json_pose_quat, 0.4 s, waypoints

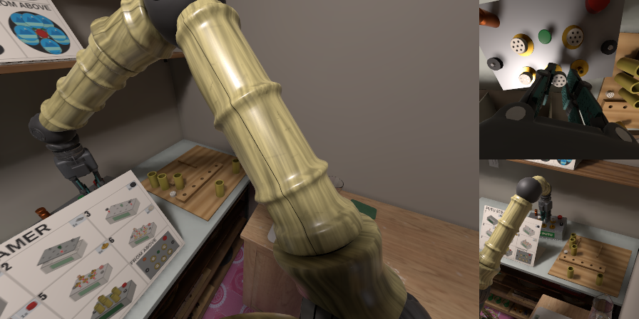R 757 81 154, 0 0 -100, 18 -98 0, 23. Base. Camera 120 -53 573, 66 -50 -56, -60 -80 0
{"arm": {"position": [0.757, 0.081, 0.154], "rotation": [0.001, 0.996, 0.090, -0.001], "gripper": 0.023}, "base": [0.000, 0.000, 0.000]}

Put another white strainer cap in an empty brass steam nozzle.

{"arm": {"position": [0.748, 0.091, 0.141], "rotation": [-0.002, 0.996, 0.087, -0.003], "gripper": 0.000}}
